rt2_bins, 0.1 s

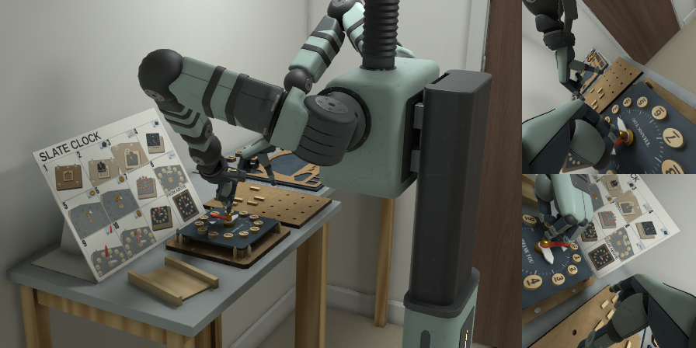R 423 -174 100, -1 -1 -100, 97 26 -1, 59, tips 12 -11 103, 12 85 105, 5 36 62, -8 34 55. L 407 -24 82, 1 -1 -100, -18 98 -1, 0, tips 18 -37 67, 15 -38 104, 5 -36 62, -8 -34 55. Base. Camera -424 1337 741, 45 -83 -34, -88 -48 0

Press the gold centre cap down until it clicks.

0 128 128 128 128 128 128 69 128 128 128 128 128 128 128 128 128 128 128 128 128 128 131 128 128 128 255 128 128 128 128 128 128 128 128 128 128 128 128 128 128 128
